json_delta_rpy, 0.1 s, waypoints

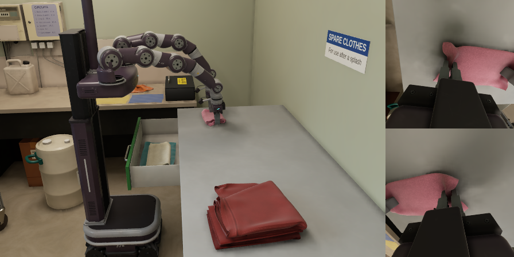R 587 34 817, 6 18 -98, 7 -98 -18, 12. L 570 219 819, 3 -17 -99, 10 -98 17, 9. Base. Camera 393 -1794 1534, 3 92 -38, 100 -4 -2

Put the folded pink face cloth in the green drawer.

{"right": {"position": {"x": -2.0, "y": -1.4, "z": 15.8}, "rotation": {"roll": -0.4, "pitch": 0.1, "yaw": -0.1}, "grip": 0.07}, "left": {"position": {"x": -3.1, "y": 1.1, "z": 13.8}, "rotation": {"roll": 0.2, "pitch": 0.5, "yaw": -0.1}, "grip": 0.06}, "base": {"forward": 0.1, "left": 0.9, "turn_left": 0.0}}
